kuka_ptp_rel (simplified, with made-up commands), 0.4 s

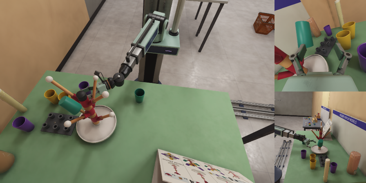R joints 20 80 58 58 -102 -34 -49, 725 -371 151, 61 -79 -3, -72 -54 -43, 86. Torso joints 668. Base. Camera 1118 -15 815, -57 -6 -82, -13 99 2

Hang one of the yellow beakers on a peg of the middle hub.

PTP_REL {A1 1.07, A2 4.41, A3 9.2, A4 9.2, A5 24.61, A6 -8.74, A7 -28.01}
GRIP(93.5)
